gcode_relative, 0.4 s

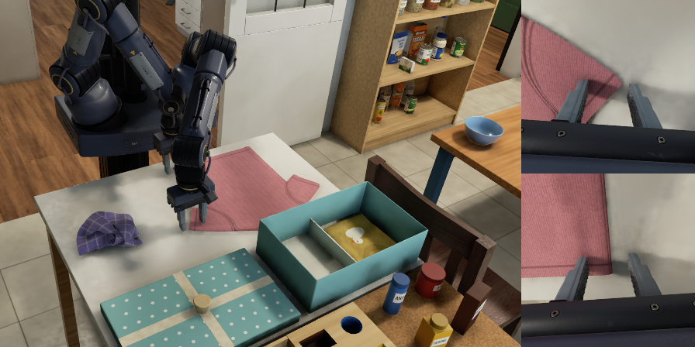R 329 -11 20, 0 7 -100, 3 -100 -7, 46. L 565 -75 19, -1 7 -100, 3 -100 -7, 46. Base. Camera 1499 -562 945, -66 48 -58, 53 84 10

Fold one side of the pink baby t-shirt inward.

T1 G91 G1 X-0.7 Y-0.4 Z-1.3
T2 G91 G1 X0.1 Y0.7 Z-1.6
